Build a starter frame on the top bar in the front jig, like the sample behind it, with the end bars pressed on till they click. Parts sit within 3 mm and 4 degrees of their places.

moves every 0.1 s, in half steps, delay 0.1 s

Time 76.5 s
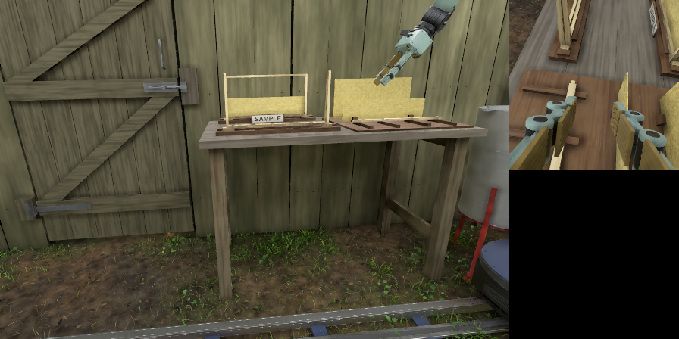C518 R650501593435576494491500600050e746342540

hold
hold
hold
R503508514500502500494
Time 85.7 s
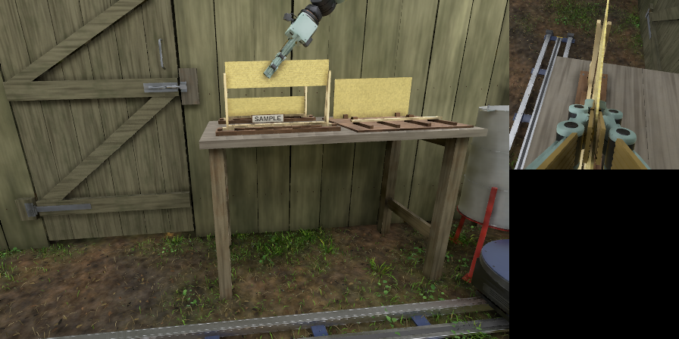C518 R514492555436577496492499600001e671383521

R500604500
R501604501
R500596500
R501580501
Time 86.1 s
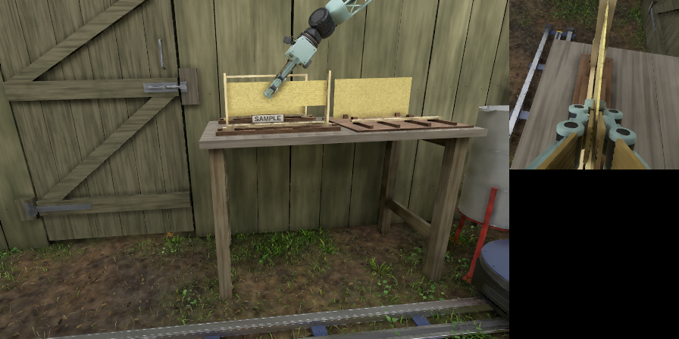C518 R514513555436577496492499600001e665391523

R503562500
R503542500500500500500
R501530499
R500524500
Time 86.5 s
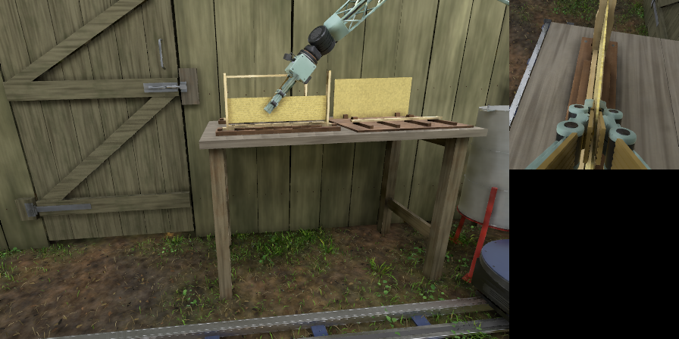C518 R514527555436577496492499600001e661397525

R500518500
R500510500
hold
hold
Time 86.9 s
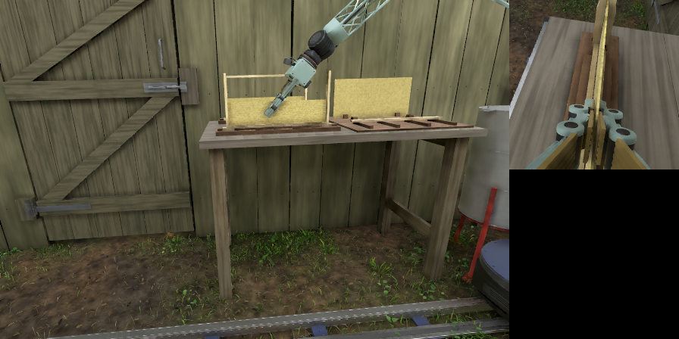C518 R514531555436577496492499600001e660399525

R500500500
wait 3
R500500500500500500540
R500500500500500500540
R500500500500500500540
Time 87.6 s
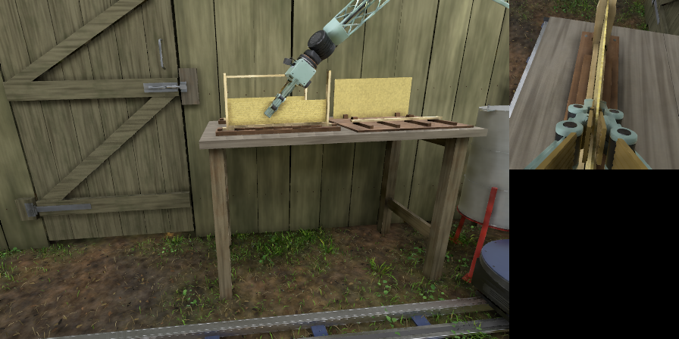C518 R514531555436577496492499600010e660399525

R500500500500500500533
hold
hold
hold
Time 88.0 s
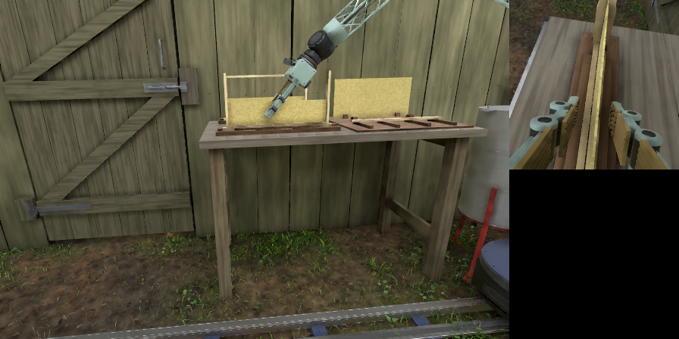C518 R514531555436577496492499600048e660399525

hold
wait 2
R503484500
R508464500
R514434500
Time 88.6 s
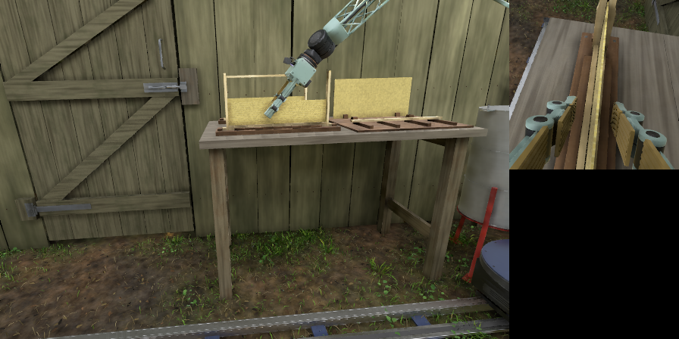C518 R515529555436577496492499600050e660399525

R517418502
R524402509
R533398518
R549414538
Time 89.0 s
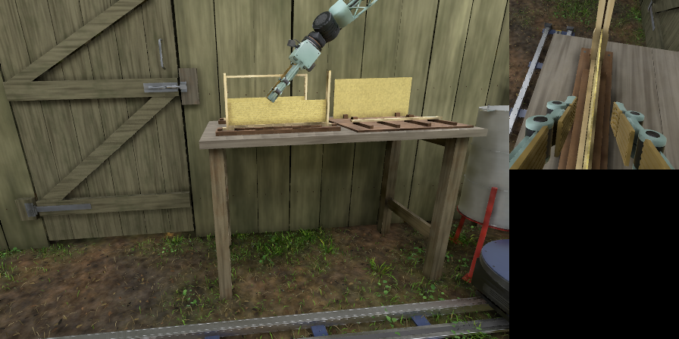C518 R519511556436576496492499600050e668388523

R564436558
R572466575
R577486582
R585504579
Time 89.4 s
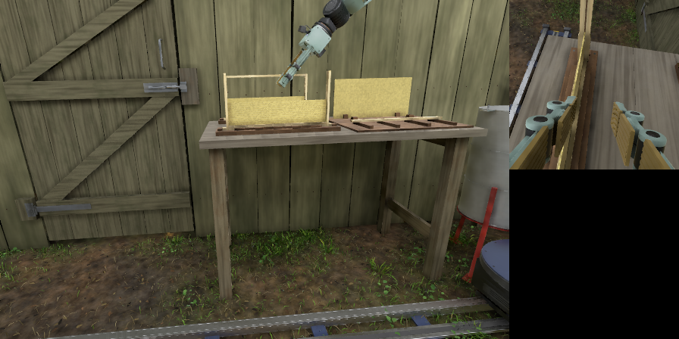C518 R532499568436576496492499600050e679377527

R594510567
R603510551
R608514540
R612514527
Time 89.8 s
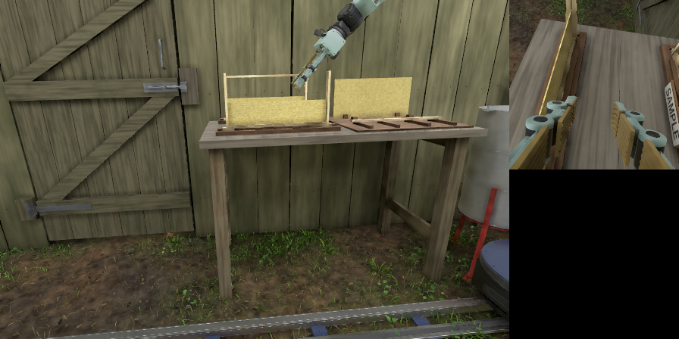C518 R552501581435576496492499600050e690371535

R615514518
R615514510
R616514506
R617516499
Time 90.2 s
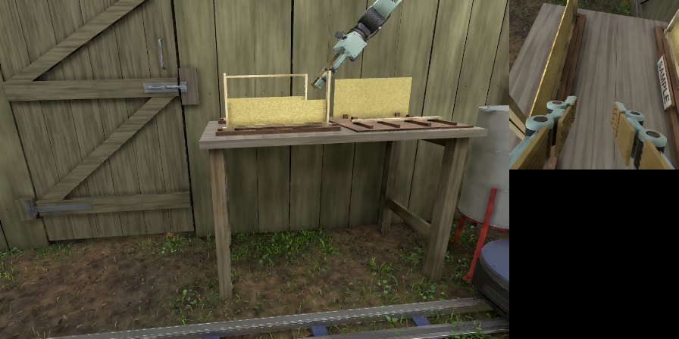C518 R576503585435576496493498600050e703362537

R617514496
R617514493
R616516492
R617516490
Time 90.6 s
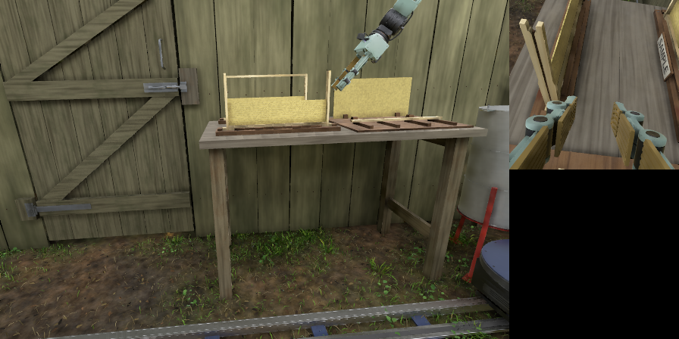C518 R600505584434575497493498600050e715354537

R616518489
R614518487
R614522487
R614524487496498496500
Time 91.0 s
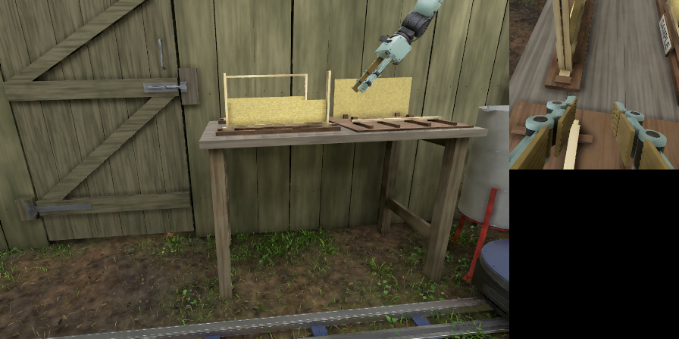C518 R624508583435576497493498600050e727348538

R614526490
R609530490
R602534489
R582540492
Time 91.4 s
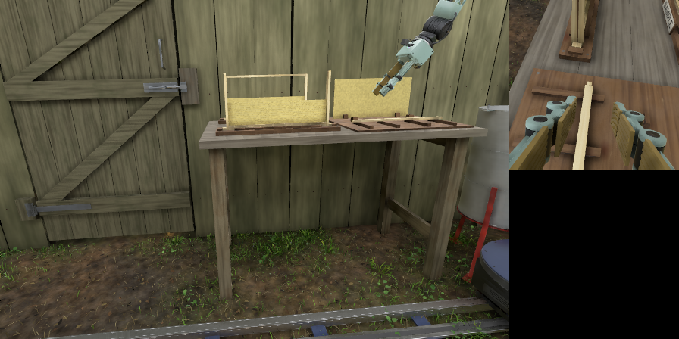C518 R648513580434575496493499600050e737345540

R564542494
R541538495
R524532498
R511520497
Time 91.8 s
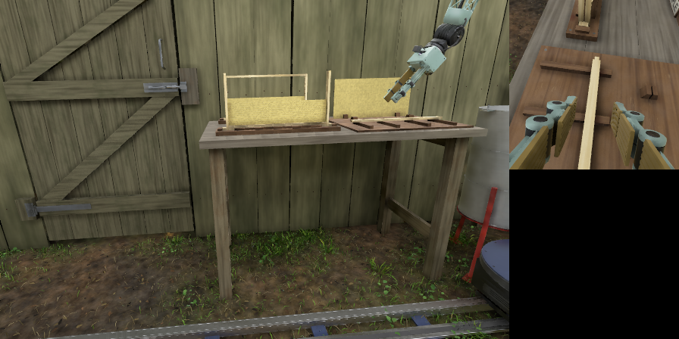C518 R659520580435576495492500600050e741347546

hold
hold
hold
R506516503501500499487
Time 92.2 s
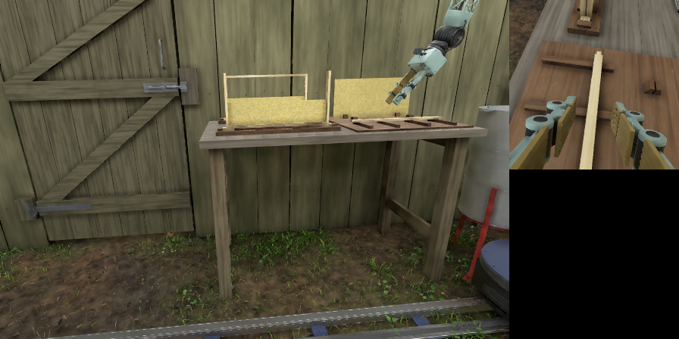C518 R660522579436576495492500600050e740348548

R513534501
R520554502
R523562502
R526564502
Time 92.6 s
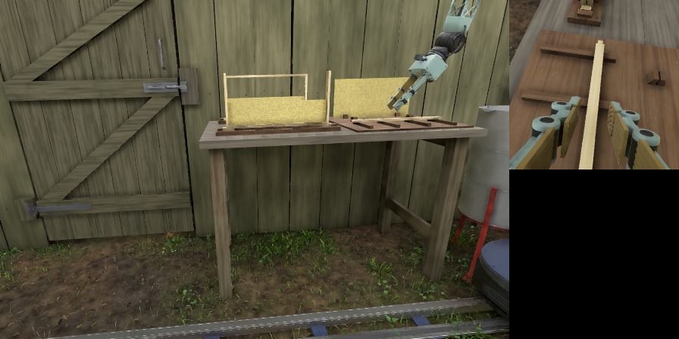C518 R663530580436577495492499600037e738351553

R523560502
R520546502
R513532501
R507514498
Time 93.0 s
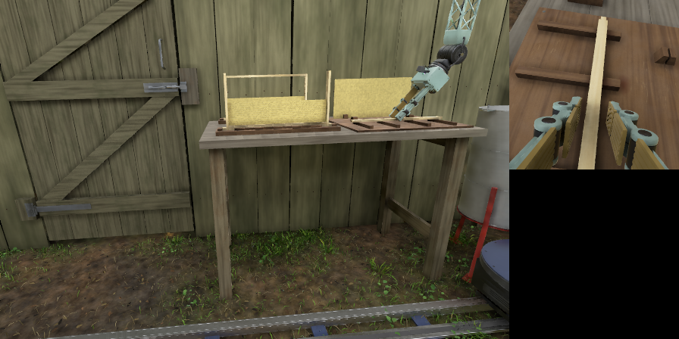C518 R667541580436576495492500600037e734360565

hold
hold
R500500500
R500500500499500499463
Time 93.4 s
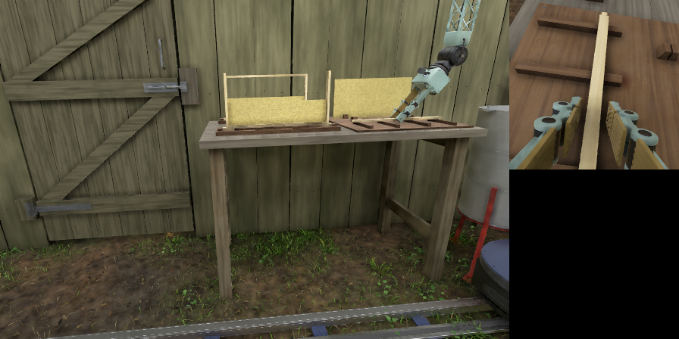C518 R668542580436577495492499600037e734361566

hold
hold
hold
hold
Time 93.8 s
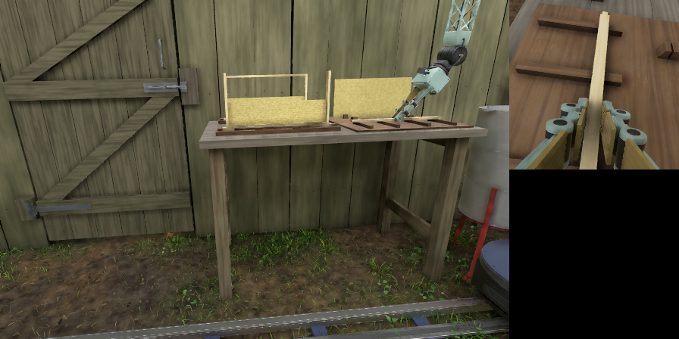C518 R668542580436577495492500600018e734361566

hold
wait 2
R500484500
R494464500
R479446502
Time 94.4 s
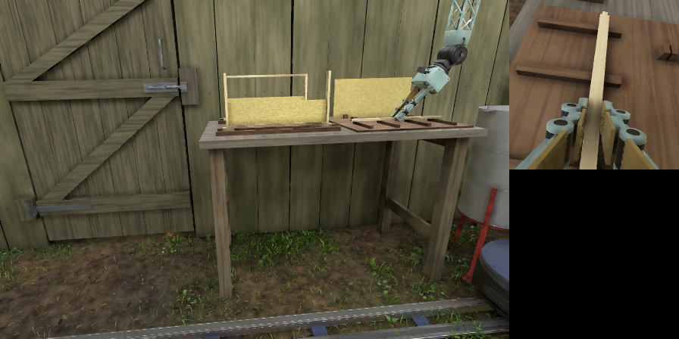C518 R668540580436577495492500600018e734360565

R456440502
R431438503
R412440508
R401448508
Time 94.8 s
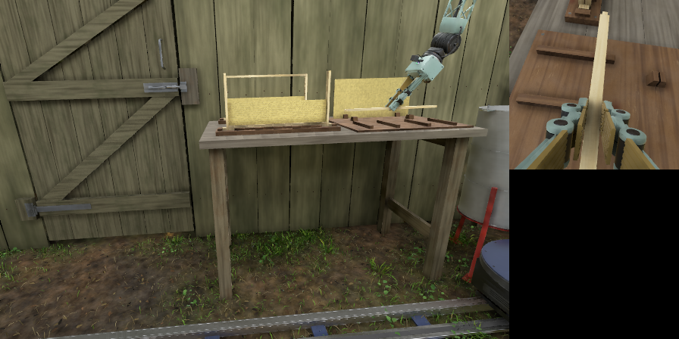C518 R657528581437578495492500600018e736352553

R400450507
R398452505502500504500
R398454508
R396456508
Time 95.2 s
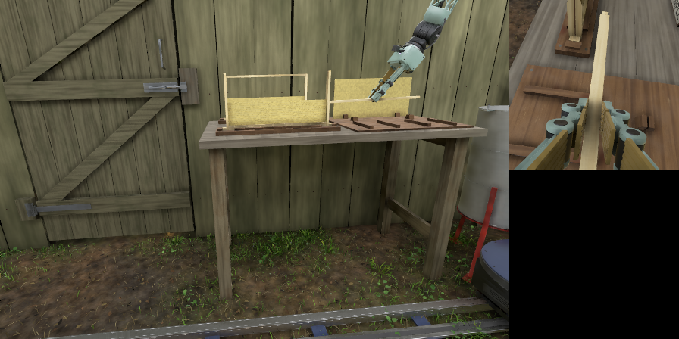C518 R636518582438578495491500600018e730350544

R396458508500500503500
R396458508
R396460508
R394460507502502504500
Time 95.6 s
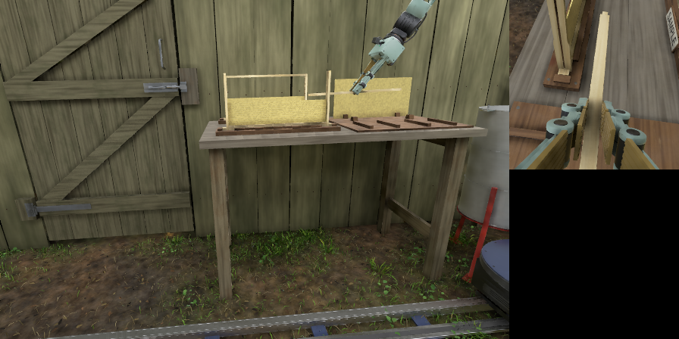C518 R615509584439579494491501600018e723351539

R395460505
R395458502
R394458501500500503500
R394460498
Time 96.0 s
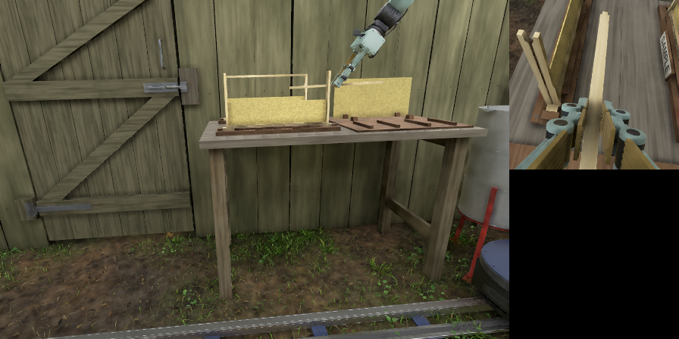C518 R593500585439579495492500600018e715354537

R394460495
R395460491
R395460486
R396460481
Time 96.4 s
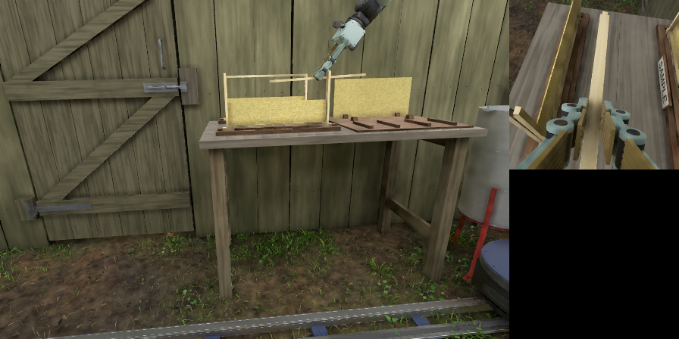C518 R571492584440580494491500600018e705359535

R398460474502502504500
R400462466
R404460456500500503500
R411464443
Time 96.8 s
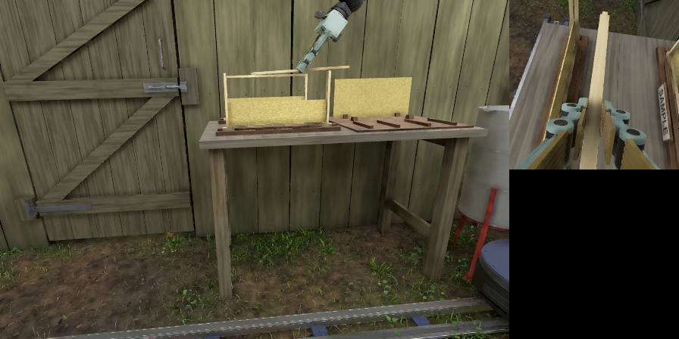C518 R550484579440580495492500600018e695365532

R419468431
R426474427
R435480429
R445492439500500503500
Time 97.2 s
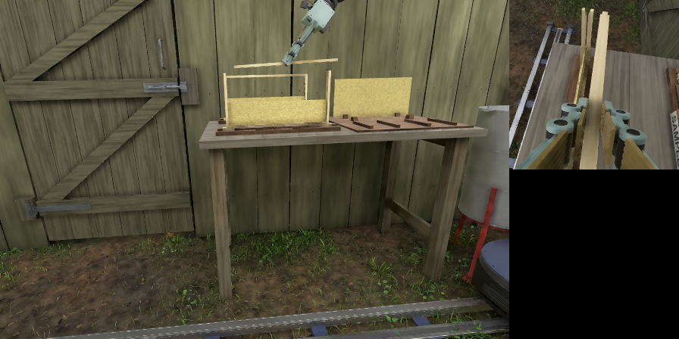C518 R533477565440580495492500600018e687369525

R455506452
R471518470
R487522485
R497516494
